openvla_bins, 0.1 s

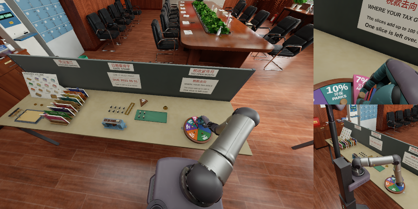R 394 163 1022, -41 33 85, 6 -92 38, 2, tips 15 32 124, 16 54 126, 7 45 63, -10 43 56, -22 42 51. Base. Head 8 51. Camera 1757, 0 -63 -78

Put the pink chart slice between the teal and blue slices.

128 129 127 127 129 127 0 128 128 128 128 128 128 128 128 128 128 128 128 128 128 128 128 128 128 128 128
